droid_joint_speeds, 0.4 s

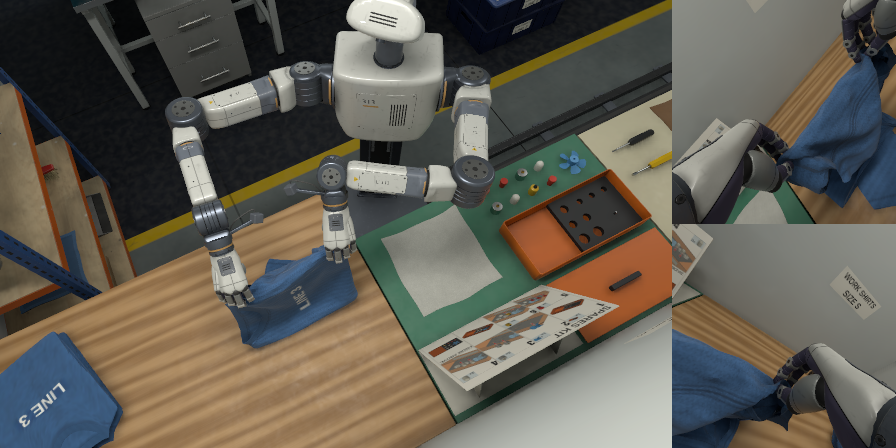R joints 102 63 -95 90 90 -45 7, 662 -324 1047, 23 9 -97, 90 36 25, 0, tips 16 45 122, 24 56 125, 4 56 126, -13 50 122, -27 51 110. L joints 101 -1 -85 91 59 -101 95, 532 -116 1049, 9 2 -100, -98 -15 -9, 2, tips 17 -43 122, 22 -62 126, 4 -60 126, -13 -54 122, -28 -55 109. Torso joints 640. Base. Camera 986 -29 2201, -42 -7 -91, -7 100 -4

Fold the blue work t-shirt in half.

[-0.04, 0.12, -0.02, 0.12, -0.04, 0.06, 0.01, 1.00, 0.000, 0.000, 0.000, 0.000, 0.000, 0.000, 0.000, 0.000, 0.000, 0.000, 0.000, 0.000, 0.000, 0.000, 0.000, 0.09, -0.04, -0.17, 0.08, 0.09, 0.10, 0.17, 1.00, 0.000, 0.000, 0.000, 0.000, 0.000, 0.000, 0.000, 0.000, 0.000, 0.000, 0.000, 0.000, 0.000, 0.000, 0.000, 0.003, 0.000, 0.000, 0.000]
